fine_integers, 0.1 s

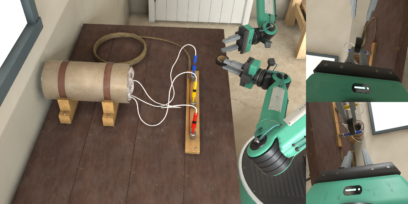R 433 -157 109, 87 50 -1, 1 0 100, 34. L 434 -41 104, 87 -49 1, 1 0 -100, 16. Base. Camera 627 1022 968, 6 -70 -72, -100 -8 -1
43319,-15696,10877,9264,15906,15850,3428,43404,-4137,10426,-9099,15719,-15742,1621,0,0,0

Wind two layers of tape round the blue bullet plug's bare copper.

43897,-15732,10896,9261,15912,15844,3428,44288,-4247,10450,-9106,15704,-15760,22,-1,-1,-3
